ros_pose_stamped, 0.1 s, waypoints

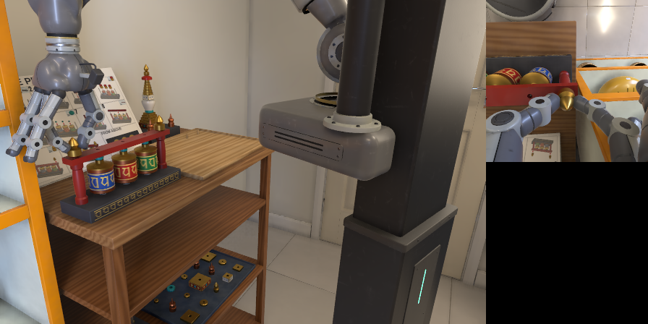R 400 455 173, -1 5 -100, -26 97 5, 16, tips 0 -22 176, 30 101 173, 0 18 178, -30 102 174. Base. Camera -381 669 396, 71 -62 -34, -65 -76 2
pose: {position: {x: 0.3998, y: 0.4546, z: 0.1734}, orientation: {x: 0.130, y: -0.991, z: -0.023, w: 0.003}}
gripper: {position: 0.0161}
thumb: {thumb_x: 0.0000, thumb_y: -0.0216, thumb_z: 0.1756}
index: {index_x: 0.0303, index_y: 0.1013, index_z: 0.1733}
middle: {middle_x: 0.0000, middle_y: 0.0179, middle_z: 0.1778}
ring: {ring_x: -0.0303, ring_y: 0.1021, ring_z: 0.1739}
base: {forward: 0.0000, left: 0.0000, turn_left: 0.000}

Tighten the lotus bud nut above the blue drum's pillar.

pose: {position: {x: 0.3993, y: 0.4546, z: 0.1746}, orientation: {x: 0.132, y: -0.991, z: -0.024, w: 0.003}}
gripper: {position: 0.0020}
thumb: {thumb_x: 0.0000, thumb_y: -0.0091, thumb_z: 0.1712}
index: {index_x: 0.0303, index_y: 0.0975, index_z: 0.1752}
middle: {middle_x: 0.0000, middle_y: 0.0010, middle_z: 0.1710}
ring: {ring_x: -0.0303, ring_y: 0.1077, ring_z: 0.1698}
base: {forward: 0.0002, left: 0.0000, turn_left: -0.001}
